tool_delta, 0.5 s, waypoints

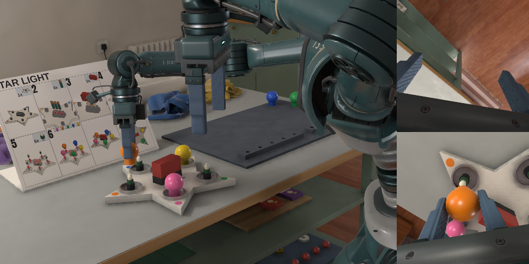R -186 448 1206, 0 99 -17, 2 17 99, 42. L 5 234 777, 0 100 0, -26 0 -97, 110. Base. Camera 562, -2 32 95, 100 5 0

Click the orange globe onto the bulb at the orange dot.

R503499512501501500490 L500500500 B500500500
